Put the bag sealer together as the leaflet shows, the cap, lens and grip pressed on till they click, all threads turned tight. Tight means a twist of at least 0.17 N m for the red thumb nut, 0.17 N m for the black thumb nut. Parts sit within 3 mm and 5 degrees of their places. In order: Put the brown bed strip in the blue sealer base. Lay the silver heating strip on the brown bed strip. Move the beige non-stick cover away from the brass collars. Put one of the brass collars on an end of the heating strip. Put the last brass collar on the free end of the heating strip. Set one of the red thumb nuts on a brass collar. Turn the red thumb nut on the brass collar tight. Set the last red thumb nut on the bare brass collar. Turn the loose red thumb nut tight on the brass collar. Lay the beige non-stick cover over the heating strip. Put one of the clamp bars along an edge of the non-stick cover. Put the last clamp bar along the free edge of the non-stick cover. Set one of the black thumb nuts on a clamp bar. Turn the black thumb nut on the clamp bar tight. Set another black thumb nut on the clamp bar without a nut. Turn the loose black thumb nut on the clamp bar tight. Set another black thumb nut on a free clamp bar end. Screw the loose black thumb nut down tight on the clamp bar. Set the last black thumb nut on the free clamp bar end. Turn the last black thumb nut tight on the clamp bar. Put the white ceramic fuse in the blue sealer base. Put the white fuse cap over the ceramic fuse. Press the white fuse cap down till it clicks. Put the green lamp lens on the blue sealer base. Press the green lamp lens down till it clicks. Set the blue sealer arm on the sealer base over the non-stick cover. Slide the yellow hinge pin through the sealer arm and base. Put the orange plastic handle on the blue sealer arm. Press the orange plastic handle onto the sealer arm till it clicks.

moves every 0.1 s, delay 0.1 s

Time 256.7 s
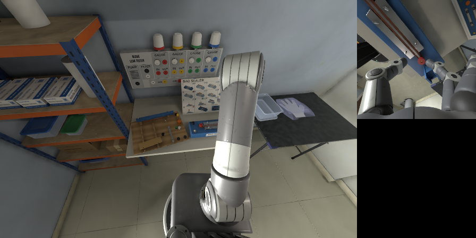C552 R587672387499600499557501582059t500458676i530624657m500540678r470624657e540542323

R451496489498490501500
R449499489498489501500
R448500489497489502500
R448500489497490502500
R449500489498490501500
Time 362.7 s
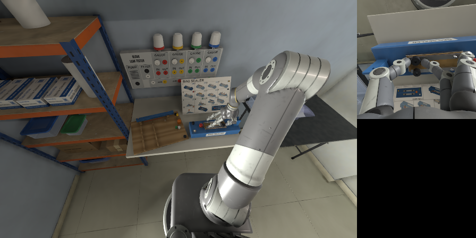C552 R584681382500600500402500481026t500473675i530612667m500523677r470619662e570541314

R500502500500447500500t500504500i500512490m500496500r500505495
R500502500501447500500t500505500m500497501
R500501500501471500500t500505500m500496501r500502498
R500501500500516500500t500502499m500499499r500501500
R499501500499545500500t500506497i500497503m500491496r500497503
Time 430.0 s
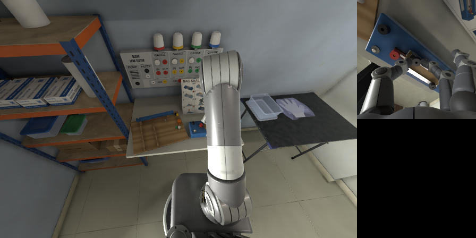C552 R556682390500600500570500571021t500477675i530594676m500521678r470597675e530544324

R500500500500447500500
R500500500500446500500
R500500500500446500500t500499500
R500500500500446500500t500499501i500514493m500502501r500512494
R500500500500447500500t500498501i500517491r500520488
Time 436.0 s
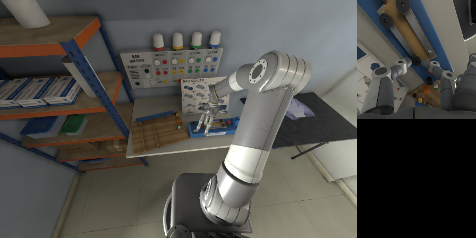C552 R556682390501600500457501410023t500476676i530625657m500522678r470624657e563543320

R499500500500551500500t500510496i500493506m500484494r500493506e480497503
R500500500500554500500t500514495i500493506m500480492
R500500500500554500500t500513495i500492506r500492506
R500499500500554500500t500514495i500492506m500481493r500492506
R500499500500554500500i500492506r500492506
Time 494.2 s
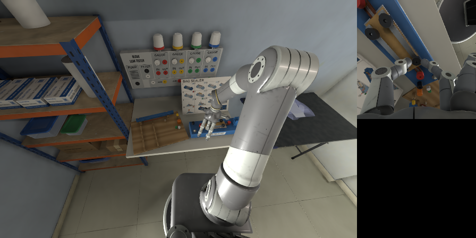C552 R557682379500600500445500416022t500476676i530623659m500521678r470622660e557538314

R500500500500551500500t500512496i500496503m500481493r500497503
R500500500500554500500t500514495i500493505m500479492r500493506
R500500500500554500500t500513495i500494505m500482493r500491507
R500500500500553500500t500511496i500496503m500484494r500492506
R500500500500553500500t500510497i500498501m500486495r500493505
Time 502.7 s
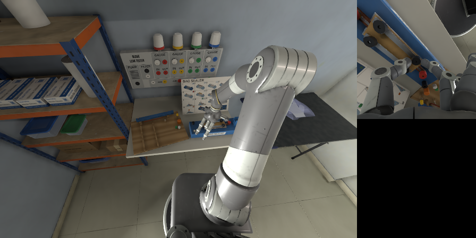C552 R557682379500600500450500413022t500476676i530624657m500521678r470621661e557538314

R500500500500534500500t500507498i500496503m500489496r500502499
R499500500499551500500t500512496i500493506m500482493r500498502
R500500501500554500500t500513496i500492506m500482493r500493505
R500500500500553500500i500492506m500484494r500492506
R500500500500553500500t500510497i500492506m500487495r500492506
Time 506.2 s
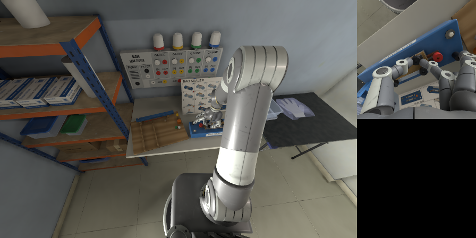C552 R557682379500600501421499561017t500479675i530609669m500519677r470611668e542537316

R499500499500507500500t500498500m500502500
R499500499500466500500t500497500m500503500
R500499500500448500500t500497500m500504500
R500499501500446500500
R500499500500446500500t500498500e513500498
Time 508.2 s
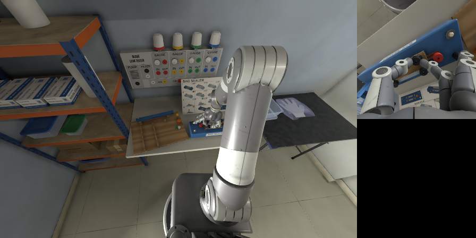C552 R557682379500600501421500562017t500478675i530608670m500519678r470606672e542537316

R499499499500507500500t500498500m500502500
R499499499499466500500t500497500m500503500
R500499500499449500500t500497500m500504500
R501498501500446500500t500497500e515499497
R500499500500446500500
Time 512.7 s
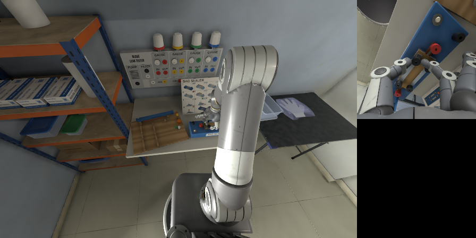C552 R557682379500600501439499580025t500474676i530615665m500522678r470613666e540538317

Ri500506495m500503500r500507494
R500499500500488500500t500499500i500507494r500509493
R500499500500466500500t500499500i500506495m500502500r500507494
R500498500500451500500i500504496r500505496e512498498
R501498500500447500500i500503498
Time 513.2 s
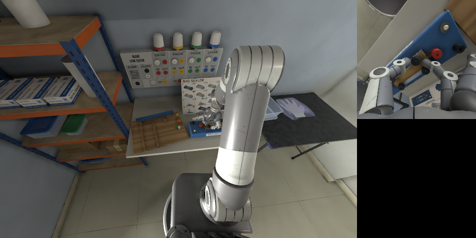C552 R557682379500600500411499545030t500472676i530623658m500525678r470622660e543537316

R500499500500447499500r500503497
R500499500500447499500r500502498
R500500500500447500500
R500501500500448500500r500503497
R500502500500447500500t500504500m500496500r500502498
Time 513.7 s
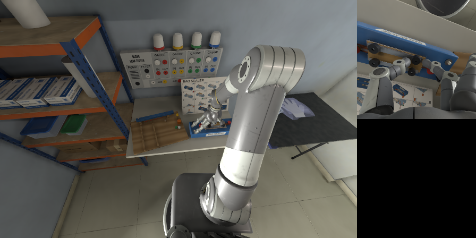C552 R557681379500600500416500446030t500472676i530625657m500526678r470622659e553537315

R500502500500447500500
R500501500500472500500t500504500
R500500500500516500500t500500501m500500501r500503497
R500500500500546500500t500503499i500498501m500494498r500502498
R499500500500554500500t500502500i500500499m500497500r500503497e480499503
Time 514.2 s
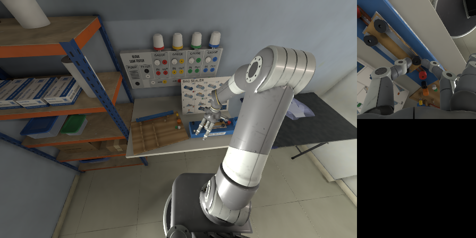C552 R557682379500600500424500435023t500476676i530624658m500522678r470621660e555538315

R500500500500554500500t500505499i500499501m500493498r500503497
R500500500500554500500t500510497i500496504m500487496r500499500
R500500500500553501500t500514495i500493506m500480492r500496503
R500500500500553501500i500492506r500494505
R500500499500553500500t500507498i500499501m500491497r500501500
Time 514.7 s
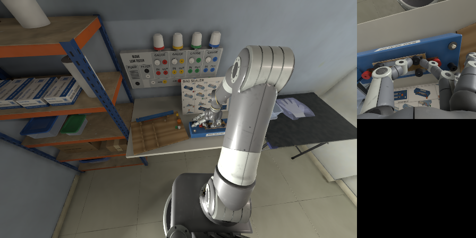C552 R557682379499600500406499534017t500478675i530617663m500518677r470613667e545537316

R499500499500553500500t500499500i500506495m500501500r500506495e479501503
R499500499500529500500t500498500i500506495m500502500r500506495
R499500499500485500500t500497500m500504500
R500500500500455500500t500496500m500505500
R501498500500446500500
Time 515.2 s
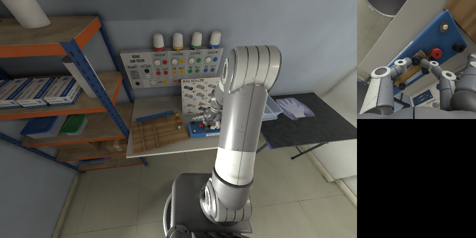C552 R557682379500600501411499546024t500474676i530623658m500522677r470615665e543537316

R500498500500446500500r500505496
R500499500500447499500i500501499m500502500r500507494
R501500500500447499500t500499500r500506495
R500501500500447500500i500502499m500501501r500505496
R500502500500447500500t500505500m500497501r500507494e515502499
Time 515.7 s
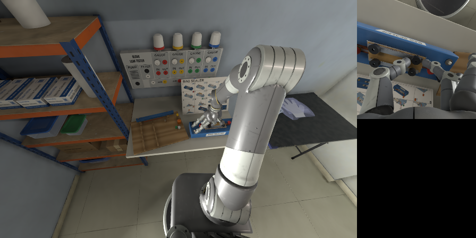C552 R557681379500600500416500446030t500472676i530624657m500525678r470619662e553537315

R500502500500446500500t500505500
R500501501500471500500t500505500m500495500
R500500500500516500500t500502500i500499501m500496499r500501499
R499500500500545500500t500506498i500496503m500489496r500498502
R499500500500553500500t500511496i500493506m500481493r500494505
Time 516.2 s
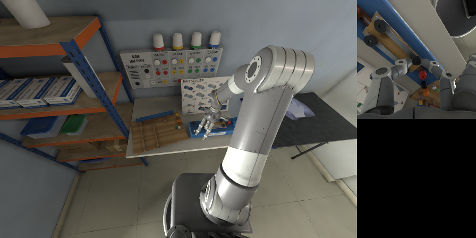C552 R557682379500600500424500435020t500477676i530624658m500520677r470624658e554538315

R501500500500554501500t500514494i500493506m500480492r500492507
R501500500500554501500t500513495i500492506m500485494r500492506e481500503
R500501500500553500500t500508498i500492506m500490497r500492506
R500503499499553500500t500501500i500492506m500496499
R501504499499553500500t500497502i500496503m500499500r500498501
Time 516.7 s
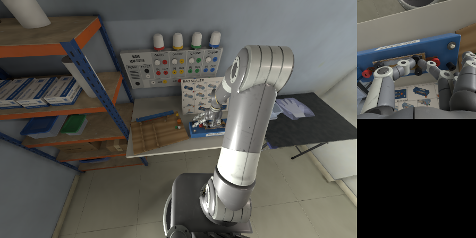C552 R557681380500600501406500533003t500486672i530612667m500512675r470613667e545537316

R501504499499554500500t500492503i500504497m500505502r500505496
R500505498500541500500t500488504i500511492m500511503r500511491
R500505498500519500500t500486504i500512491m500513503r500512490
Rt500485504i500510492
Rt500485503r500504497
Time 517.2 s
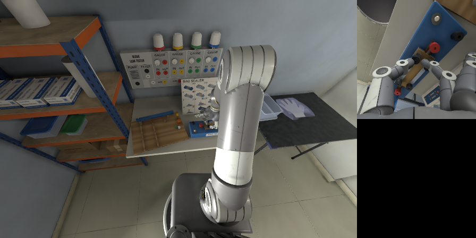C552 R557682379500600500440500580026t500475675i530622659m500525678r470623658e539538317

Rt500492501
Rt500499500
R500499500500497501500t500502500
R500500500500484500500
R500500500500472500500t500502500
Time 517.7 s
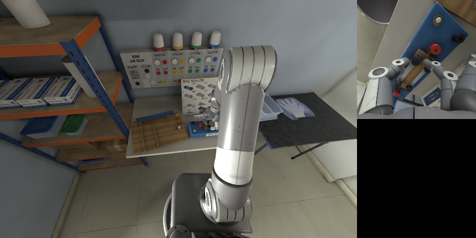C552 R557682379500600500431500573032t500470676i530625657m500526678r470625657e540538317

R500502500500475500500
R501504501500484500500
R500503501500492500500
hold
hold
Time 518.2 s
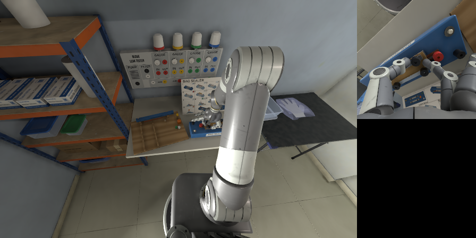C552 R557683380500600500414500551031t500471676i530625657m500526678r470625657e543538317

Rt500505500m500495500
Rt500506500
Rm500494500
Rt500501500m500499500
Rt500509496i500498502m500487495r500498502
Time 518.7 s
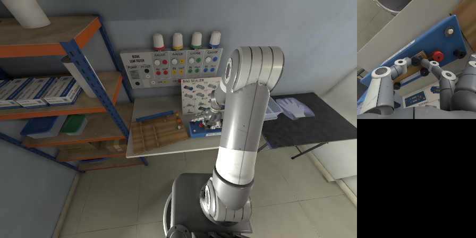C552 R557683379500600500414500551022t500475676i530625657m500521678r470625657e543538317

Rt500517493i500494505m500476489r500494505
Rt500515494i500492507m500479491r500491508
Ri500492506m500480492r500492507
Rt500517493i500492506m500475488r500492506
Rt500521491i500492506m500470485r500492506
Rt500524489i500492505m500466482
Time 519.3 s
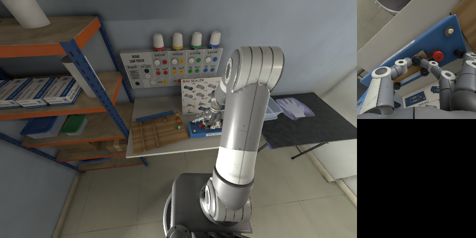C552 R557683380500600501414499551019t500477675i530614666m500519677r470612668e543538317

Rt500527488i500492505m500462479r500498501
Rt500530486i500493504m500458475
Ri500493504
Rt500529486i500493504r500497502
Rt500528486m500459476r500495503
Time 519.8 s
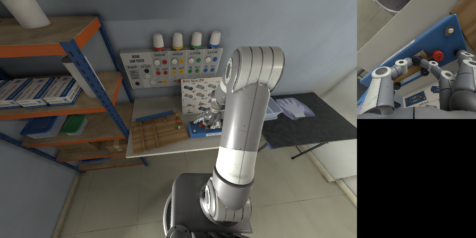C552 R557683380500600501414499551017t500478675i530603673m500519677r470608670e543538317

R499499499499500500500
hold
hold
R499499499500510500500t500528487i500498500r500498501
R499499499500519500500
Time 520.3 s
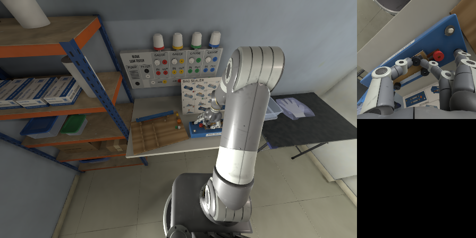C552 R557683380499600501416499554017t500478675i530599675m500519677r470603673e543538317

R498499499499522499500i500498501r500498501
R498499499499521500500i500497501r500498501
R498499499500513500500
R498499499500505500500
hold
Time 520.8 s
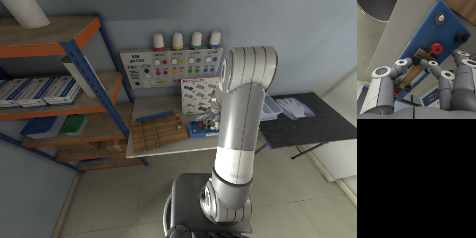C552 R557683380500600501437499577016t500478675i530594676m500518676r470600674e540538318

hold
Rt500514495m500479491
Rt500499500m500499500
Rt500499500m500501500
R497499499t500498500m500502500
Rt500498500m500503500
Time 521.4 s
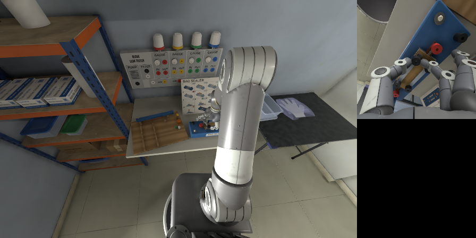C552 R557683380500600501437499578022t500475675i530594676m500520677r470600674e540538318

Rt500497500
Rt500498499m500502499
Rm500501500
Rm500501500
Rt500500501i500513493m500503501r500511493
Rt500499501i500517491m500503501r500515491
Ri500521488m500503501r500519487
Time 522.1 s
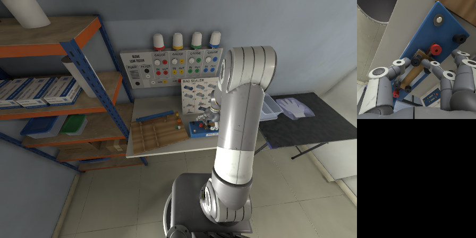C552 R557683380500600500437500578028t500472675i530600673m500524677r470605671e540538318

Ri500518488r500513490
Rt500499500i500512491m500502500r500508493
Ri500508493r500505495
Ri500505496m500501500r500504497
hold
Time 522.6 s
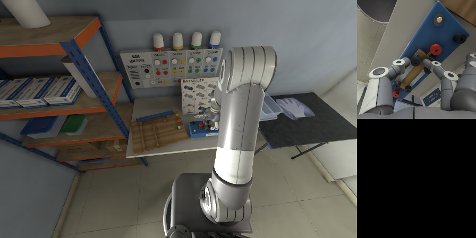C552 R557683380500600500437500578032t500471676i530622659m500527678r470622659e540538318

R500500500500490500500t500505500m500496500
R500500500500471500500e506500499
R501500500500469500500m500496500
R500500500500484500500t500505500m500496500
Rt500499500m500496500
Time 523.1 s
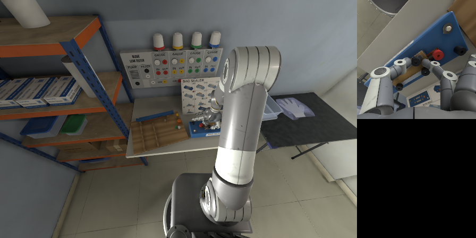C552 R557683379500600500414500552024t500475676i530625657m500523678r470624657e543538317

Rt500501500m500499500
Rt500509497i500498501m500488496r500498501
Rt500522491i500495504m500471486r500495504
Rt500532484i500493506m500456473r500493506
Ri500492506m500456473r500492506
Ri500492506m500457474r500492506
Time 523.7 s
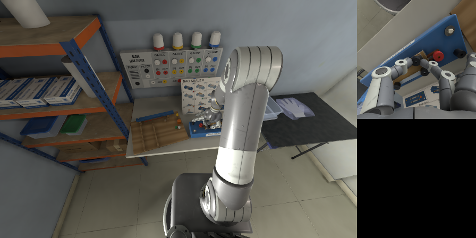C552 R557683380500600501414499552017t500478675i530619662m500518677r470619662e543538317

Rt500530486i500492506m500457475r500492506
Rt500529486i500492505m500458475r500492505
Ri500492505r500492505
Rt500529487i500492505m500458476r500492505
R499499499499505500500i500492505r500492505
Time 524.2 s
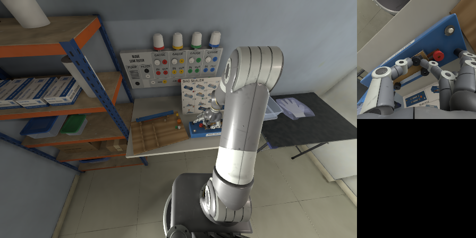C552 R557683380499600501415499552017t500478675i530607670m500518677r470606670e543538317

R499499499499514500500i500492504m500459476r500492504
R499499500499520499500
R499499500500522499500t500527488i500496502m500461478
R498499500500518500500i500496501m500462479r500497501
Rt500526488i500497501r500497501
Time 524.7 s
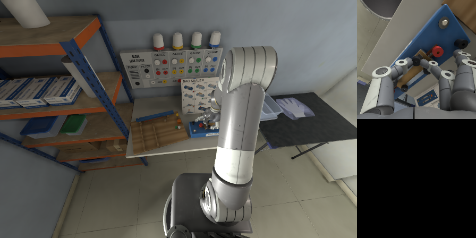C552 R557683380500600501433500575017t500478675i530597675m500518677r470597675e540538318

R498499500500503500500m500463480
hold
hold
Rt500513495m500480492
Rt500499500m500499500
Rt500499500m500501500
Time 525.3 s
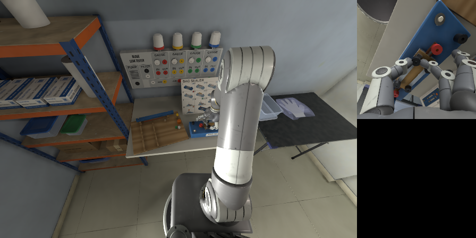C552 R557683380500600501436500577018t500477675i530595676m500519677r470595676e539538318

Rt500498500m500503500
Rt500498500m500504500
Rt500496500i500509496m500505500r500509496
Rt500496500i500519490m500505501r500519490
Rt500496500i500520488r500520489
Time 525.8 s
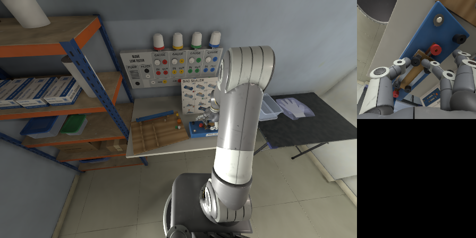C552 R557683380500600500437500578029t500472676i530603672m500524678r470603672e539538318

Rt500499500i500516489r500516489
Ri500513490m500502500r500511491
Ri500509493r500505496
Rm500501500r500510491
Ri500503498r500509492
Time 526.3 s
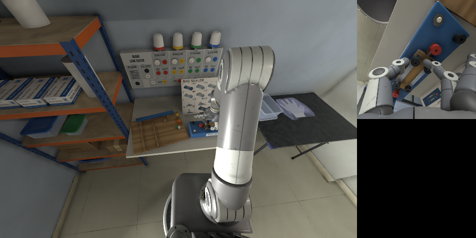C552 R557683380500600501437500578033t500470676i530623658m500527678r470619662e539538318

Rr500505496
Rr500505496
Rr500502498
Ri500502498
R500498500r500501499
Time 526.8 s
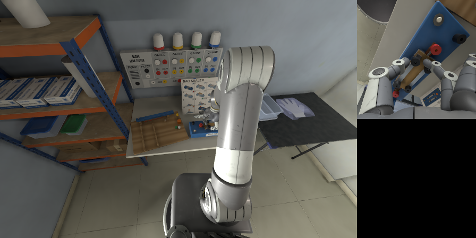C552 R557683380500600501437500578033t500470676i530623659m500527678r470623659e539538318

R500495499
R503488500500499500500r500503497
R507482500500497500500
R515478501500494500500t500501500
R526479503500491500500
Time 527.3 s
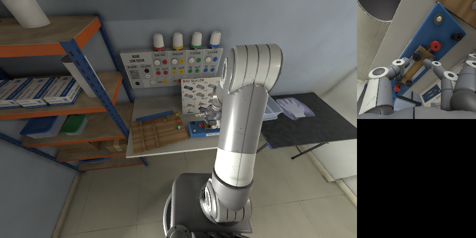C552 R560675380500600501433499574033t500471676i530623659m500527678r470622659e541535313

R535486505499487500500
R542496505499484500500r500504496
R541505504500485500500
R534511503500488500500
R523513502500492500500
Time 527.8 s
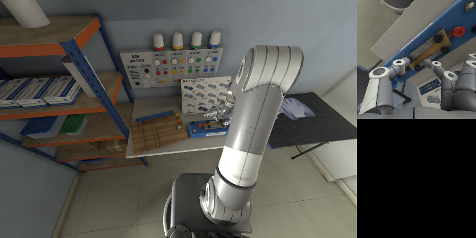C552 R581674382499600500416500554032t500471676i530623659m500527678r470622659e552538316

R512511502500495500500
R505507501
hold
R500501499501500499500
hold
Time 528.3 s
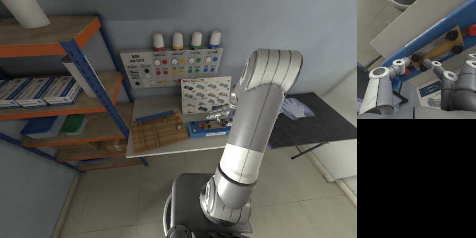C552 R584678383500600500414500550032t500471676i530623659m500527678r470622659e555540318

hold
R500502500
R500505500
R500508500
R500510500
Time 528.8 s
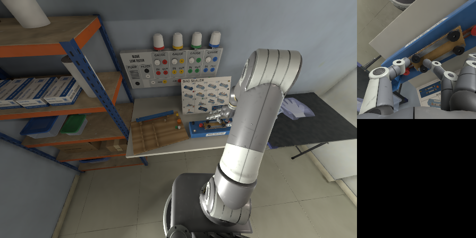C552 R584680383500600500414500550032t500471676i530623659m500527678r470622659e555541319

R500509499
R500506499
R500503500
hold
hold
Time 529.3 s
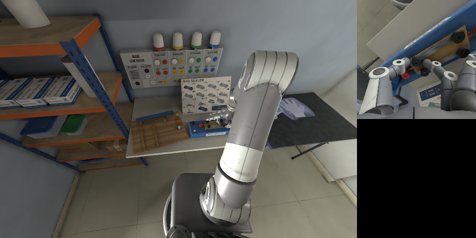C552 R584683382500600501414500550032t500471676i530623659m500527678r470622659e555542320

Rt500504500i500502498m500496500r500502498
Rt500505500m500495500
Rt500505500m500495500
Rt500505500i500502498m500495500r500503497
Rt500503499m500495498
Rt500514495i500499500m500478491r500501499
Rt500526488i500497503m500461479r500498502
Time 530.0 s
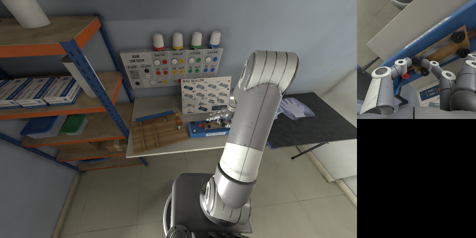C552 R584683382500600501414500550022t500476676i530622660m500521678r470621661e555542320

R499500499499500500500t500532484i500494505m500454472r500494505
R499500499t500530485i500493505m500456474r500493506
Ri500493505r500492506
Rt500529486i500494504m500457475r500494504
Ri500492505m500458476r500495503
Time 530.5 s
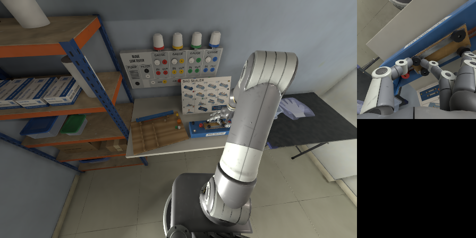C552 R584683383500600501414500551017t500478675i530613667m500519677r470612668e556542321

Rt500528487i500492505r500496503
Ri500492505r500494503
Ri500492505m500459477
Ri500492505r500499500
hold
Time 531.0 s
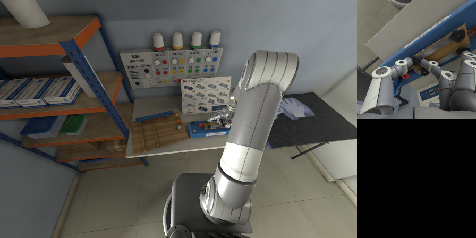C552 R584683383499600501414499551017t500478675i530611668m500519677r470600675e556542320

hold
hold
hold
R498499498499502499500t500527488i500492505m500460478r500507495
R498499498499513499500
R498500499499524499500e485501505
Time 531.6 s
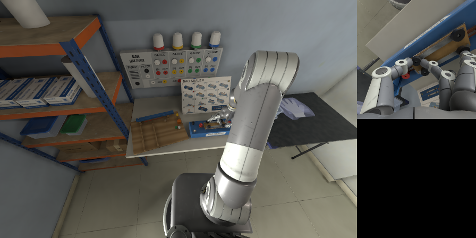C552 R584683382499600501419499558018t500478675i530609669m500519677r470601675e555542321

R498500499499530499500
R498499499499529499500i500495503m500461479
R497499499499518500500
Rt500525489m500463480
Rm500464481
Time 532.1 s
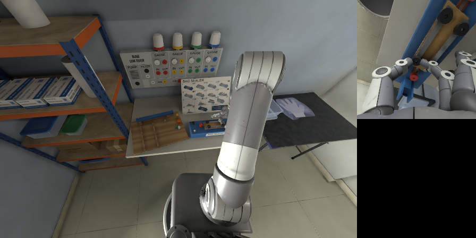C552 R585683383500600500446500584017t500478675i530601674m500518677r470601675e550543323

Rt500524489
Rt500518492m500473487r500506497
Rt500506498m500490497r500502499
Rt500499500m500501500r500499500
Rt500498500m500502500
R498500499t500498500m500503500r500498501
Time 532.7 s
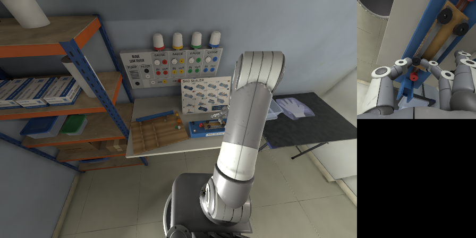C552 R584683383500600500446500584020t500476675i530601674m500520678r470602674e550543323

Rt500498500
Rt500498500i500504497m500503500r500505498
hold
Ri500510494m500502500r500509494
Ri500515491m500502500r500508494
